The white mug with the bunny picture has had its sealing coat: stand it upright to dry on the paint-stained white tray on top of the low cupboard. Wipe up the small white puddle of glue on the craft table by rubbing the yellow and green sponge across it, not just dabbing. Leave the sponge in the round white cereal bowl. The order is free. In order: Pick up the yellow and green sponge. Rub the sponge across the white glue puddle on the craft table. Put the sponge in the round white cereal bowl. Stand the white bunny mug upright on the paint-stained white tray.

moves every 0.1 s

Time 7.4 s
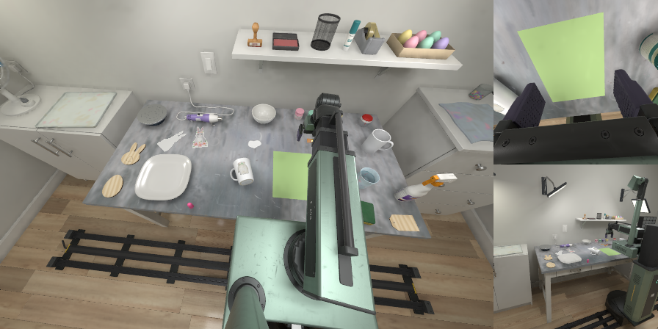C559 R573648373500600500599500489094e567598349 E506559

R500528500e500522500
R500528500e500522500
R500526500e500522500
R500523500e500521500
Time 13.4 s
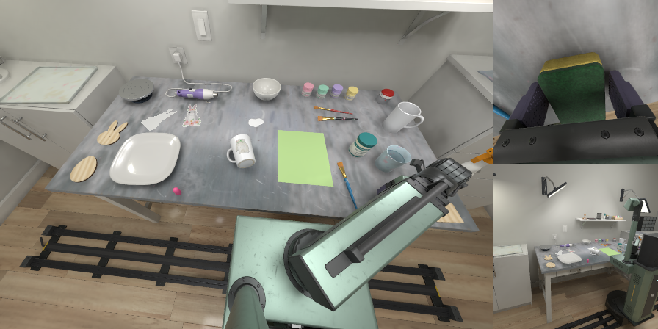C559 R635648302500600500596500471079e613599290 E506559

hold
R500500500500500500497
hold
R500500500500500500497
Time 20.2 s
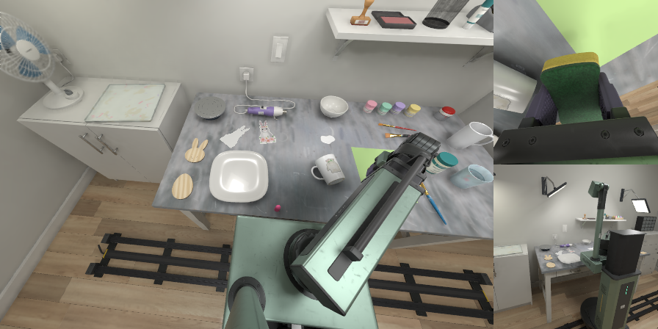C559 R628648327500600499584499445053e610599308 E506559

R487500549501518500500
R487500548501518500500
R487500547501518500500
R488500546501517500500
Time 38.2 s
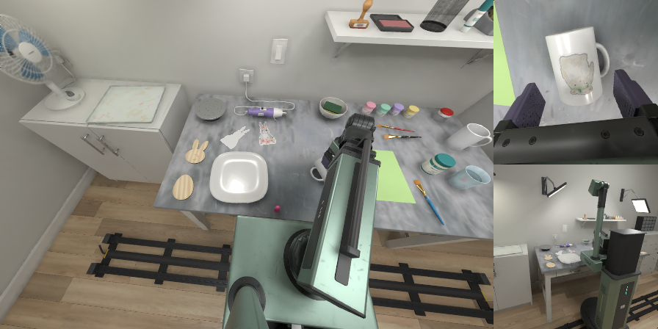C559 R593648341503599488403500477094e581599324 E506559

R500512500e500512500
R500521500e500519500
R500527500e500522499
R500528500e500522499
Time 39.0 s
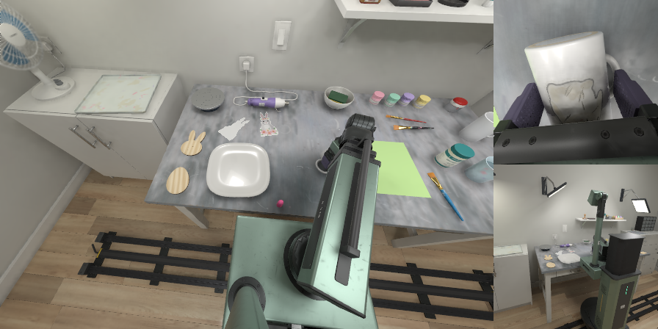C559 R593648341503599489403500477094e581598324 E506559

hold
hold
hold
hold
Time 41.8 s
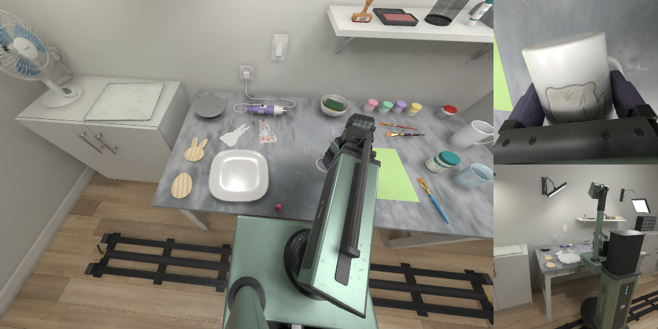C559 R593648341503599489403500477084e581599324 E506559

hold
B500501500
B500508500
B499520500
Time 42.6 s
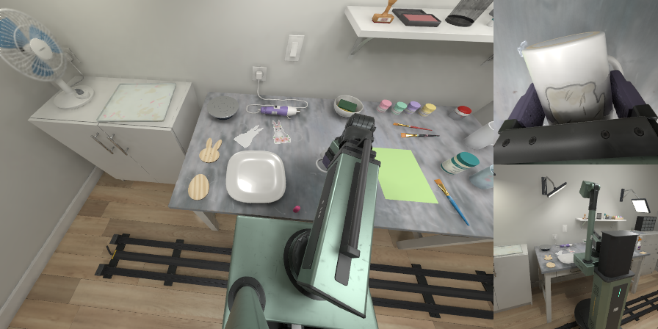C559 R593648341503599489403500477084e584599324 E506559

B500562500
B499563500
B499563500
B500561500
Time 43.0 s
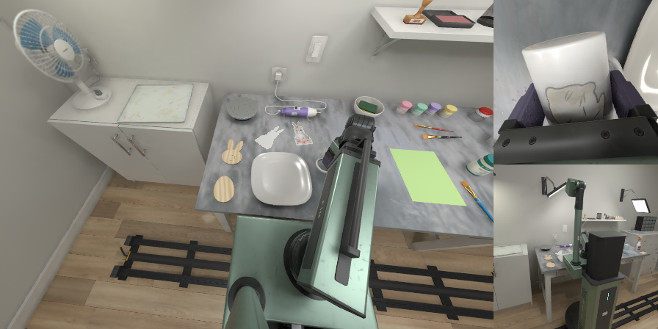C559 R593648341503599489403500477084e584599324 E506559

B500557500
B500550500
B500541500
B500531500
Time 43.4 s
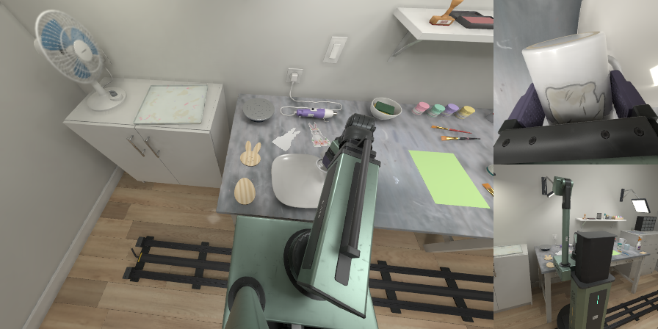C559 R593648341503599488403500477084e583599324 E506559

B500520500
hold
hold
hold
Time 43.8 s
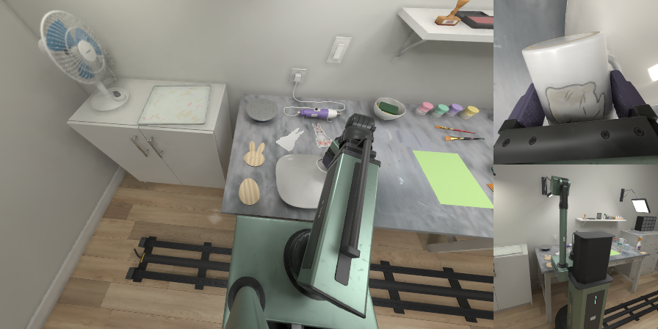C559 R593648341503599489403500477084e580599324 E506559

hold
hold
R488499511503496501500
R474500522507491503500
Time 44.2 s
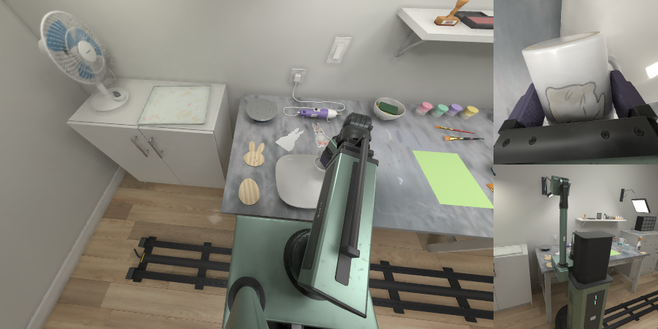C559 R590648344502600492404500473084e579600325 E506559

R464501529509488504500
R459501532510487505500
R456499533510487506500
R455498533510487506500
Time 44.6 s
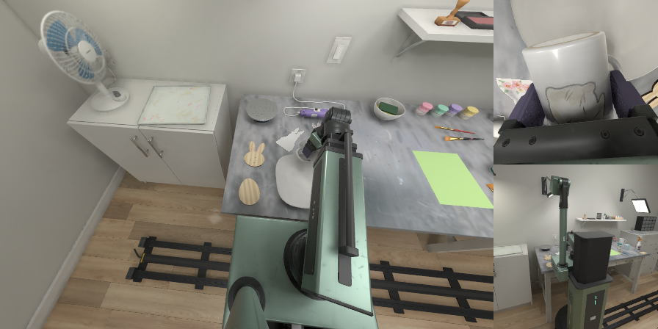C559 R572648358495600506411499455084e568599330 E506559

R453498532511487507500
R452497530511488507500
R452496529510488507500
R452495529509489507500
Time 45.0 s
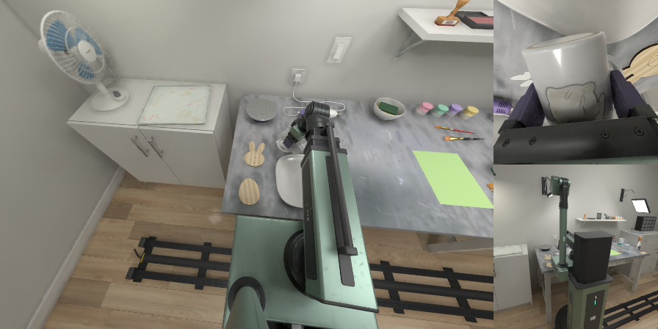C559 R551647372484597519421499439084e557599337 E506559

R452494528509490507500
R451493526509490508500
R450492525509490508500
R450492525509491508500
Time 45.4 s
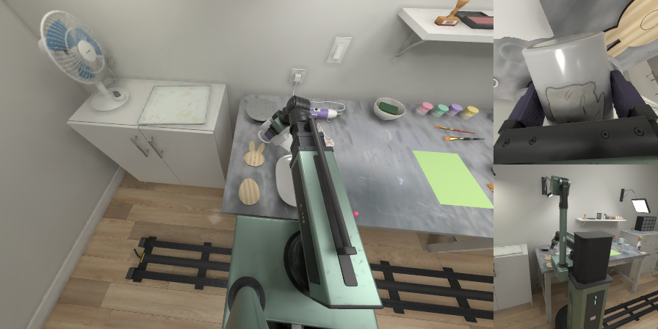C559 R530644384471591528431500428084e545599344 E506559

R450491524509491508500
R450490523509492508500
R450489523508492509500
R450489522508493509500
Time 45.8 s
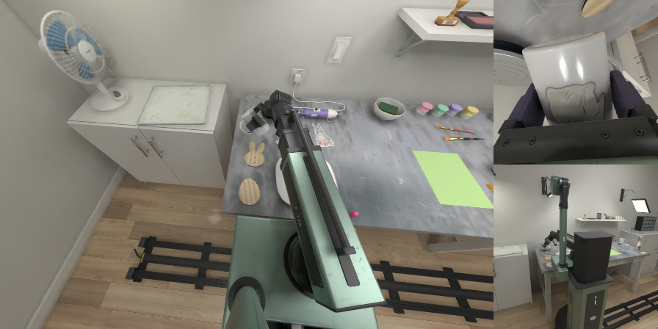C559 R508640394457583535440502420084e533599351 E506559

R449488522508494509500
R449487521508494509500
R450487521507494509500
R450486521507495509500
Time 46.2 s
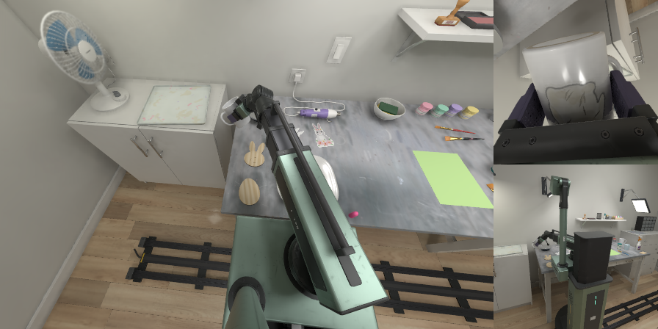C559 R486635404444573539447504416084e520599359 E506559

R450486521507496510500
R450485521507496510500
R451485521506497510500
R451484521506498510500
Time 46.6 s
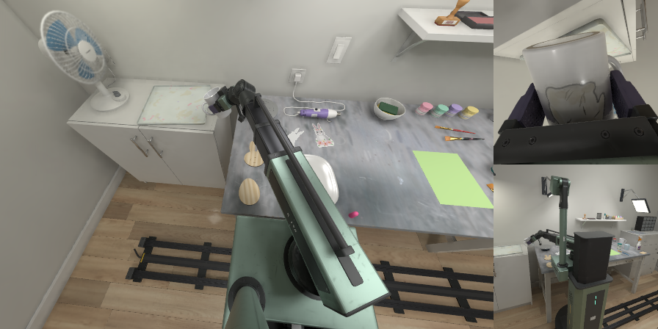C559 R464629414433560543450505414084e506599368 E506559

R451484521506498510500
R451483521506498510500
R452483522506499510500
R453483523505500510500
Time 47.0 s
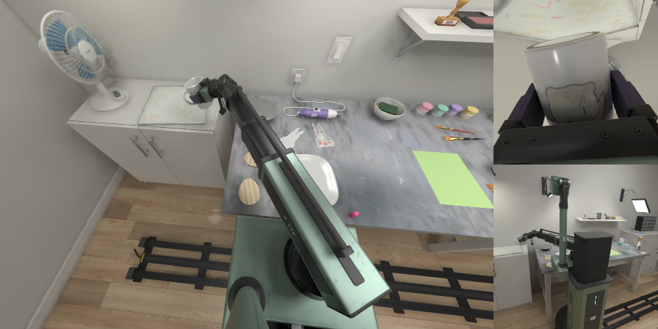C559 R442622423424546546451506413084e491599377 E506559

R453482523505501511500
R453482523505501511500
R454483524504502510500
R454483525504502510500
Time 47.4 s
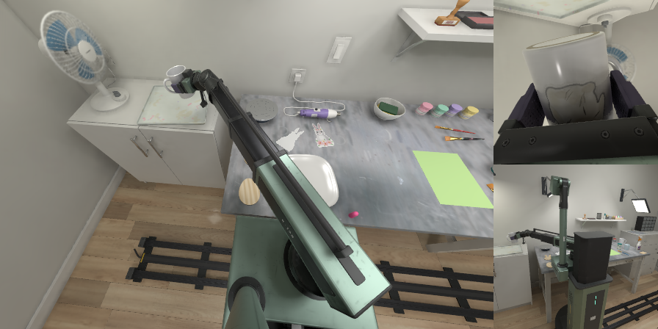C559 R422615434420532550448504414084e475599386 E506559

R454483526503503510500
R456484526503503510500
R465486522502503508500
R475490515501503506500
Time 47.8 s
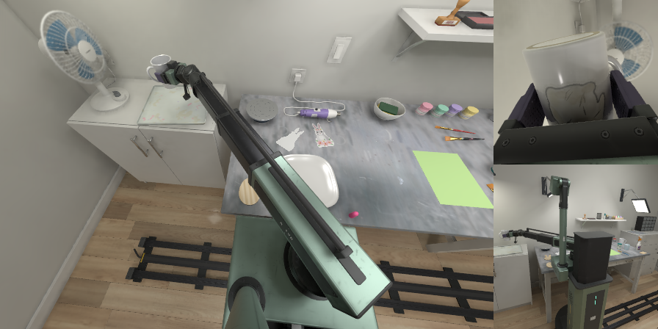C559 R405609445418520554445500417084e459599396 E506559

R488494508
hold
R500498500501500501500
hold
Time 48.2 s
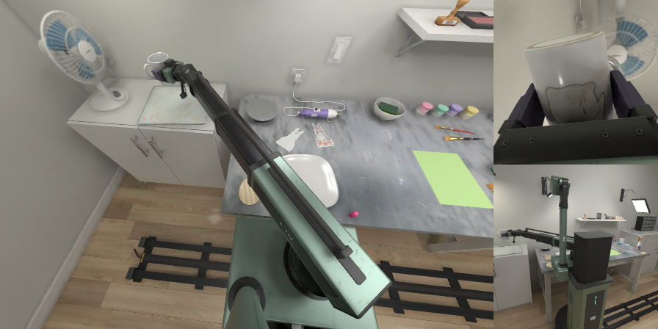C559 R403608446419518555444499417084e456599398 E506559

hold
hold
R500503499e500504500
R500509499e500510500
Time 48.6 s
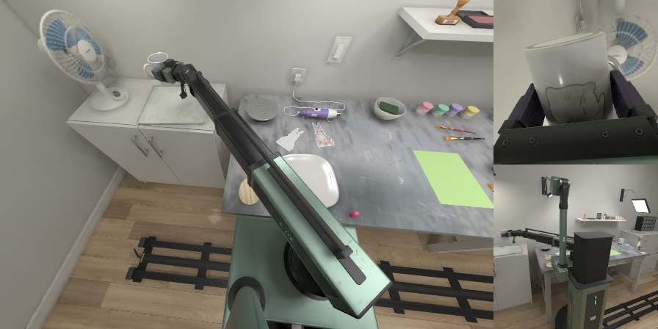C559 R403608446419518555444499417084e455599398 E506559

R500516500e500517500
R500521500e500520500
R501526500e500522500
R501527500e500522500
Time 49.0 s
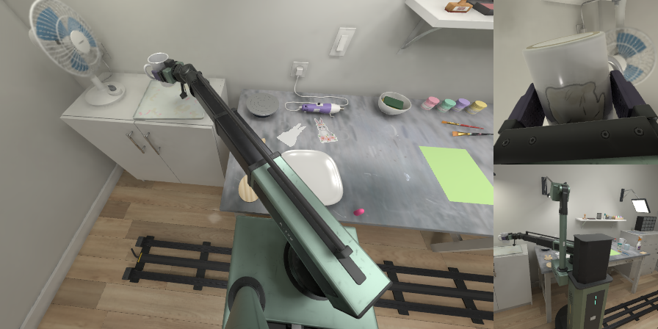C559 R403609446419519555444500417084e455598398 E506559

R500526500e500521500
R500525500e499521500
R500524500e500521500
R500524500e500521500
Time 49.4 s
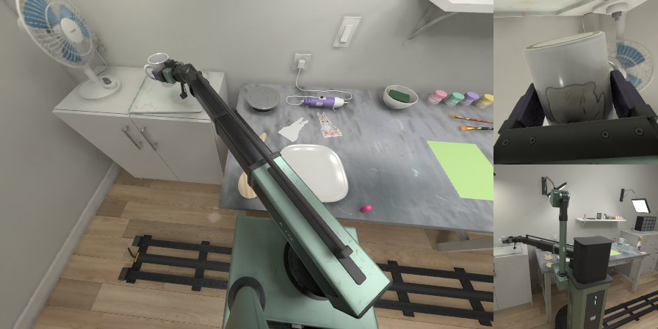C559 R403609446419520555444499417084e455598398 E506559

R500524499e500521500
R500523499e500521499
R500524500e500521500
R500524500e500521500
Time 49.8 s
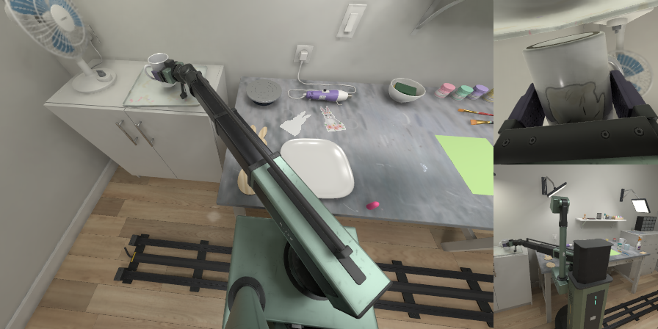C559 R403609446419520555444499417084e455598398 E506559

R501521500e501521500
R501516500e501520499
R500509500e500512500
hold
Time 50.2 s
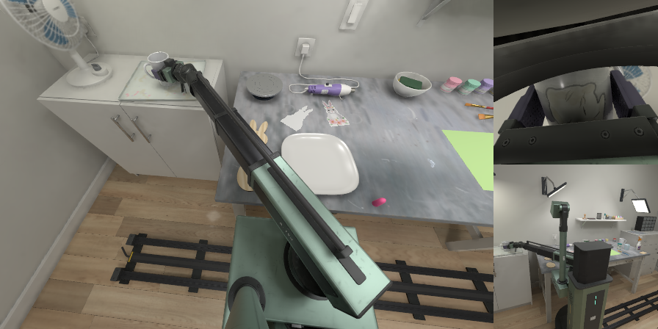C559 R403607446419517555444499417084e455599398 E506559

hold
R499503500499500499510
hold
hold
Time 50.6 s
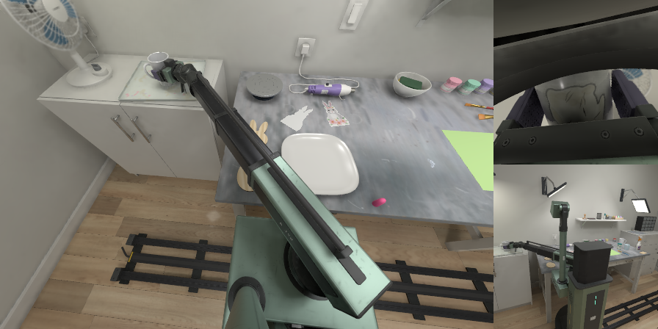C559 R403608446419518555444499417094e455599398 E506559

hold
R502499498500500500500
R509498494501500501500
R519495488502500502500
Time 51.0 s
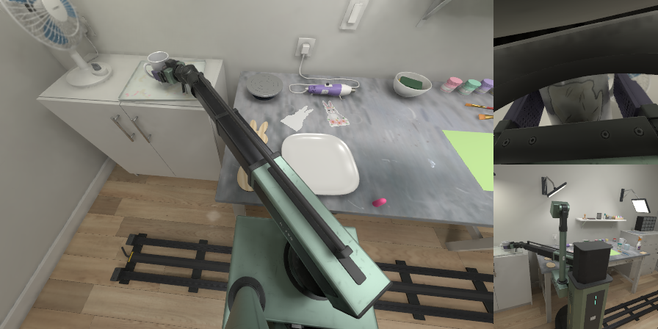C559 R406607444418517556444499417094e457599396 E506559

R529490481503500505500
R536485476505500508500
R540482474506500509500
R540482474506500509500
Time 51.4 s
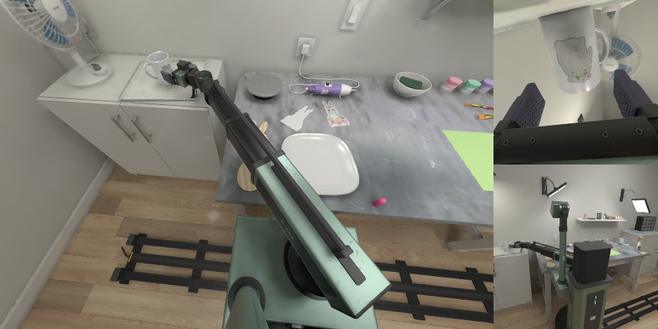C559 R421601433417503556444499417094e471599385 E506559

R535484477505500508500
R527487482504500506500
R515492490503500504500
R505497497
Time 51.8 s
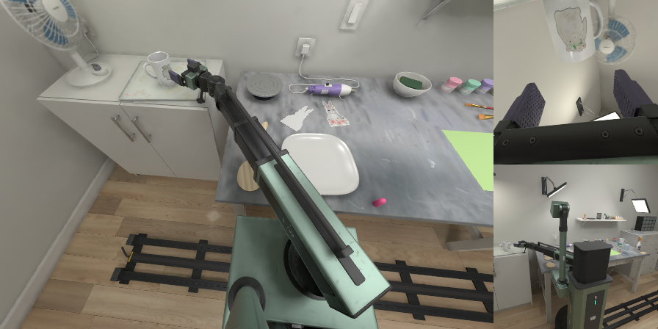C559 R431597427418494556444499417094e482599377 E506559

hold
hold
R500500500
hold
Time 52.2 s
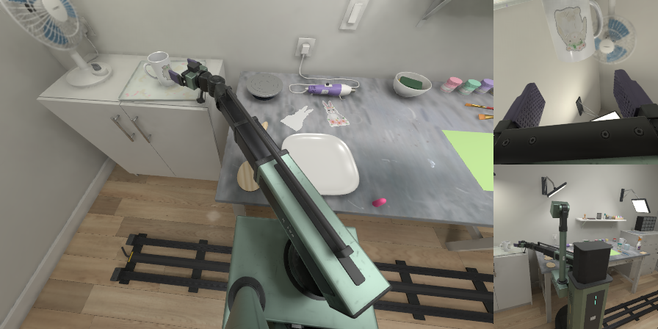C559 R431597427418494556444499417094e482599377 E506559

hold
hold
hold
hold
